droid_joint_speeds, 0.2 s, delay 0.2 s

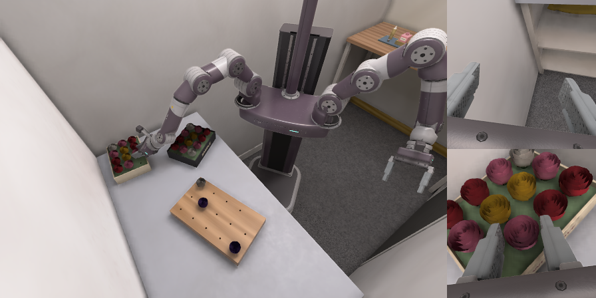R joints 32 36 47 61 -101 36 -46, 478 -602 82, 18 -79 -58, -98 -22 0, 44. L joints 76 30 -4 130 77 50 3, 304 483 176, 75 -8 -66, -40 -85 -35, 94. Torso joints 671. Base. Camera 929 93 904, -57 -29 -77, -39 92 -5

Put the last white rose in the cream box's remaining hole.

[-0.30, -0.60, 0.24, 0.45, -0.08, 0.04, 0.15, 0.45, 0.00, -0.01, 0.00, 0.00, 0.00, 0.00, 0.00, 0.00, 0.000, 0.000, 0.000, 0.00]
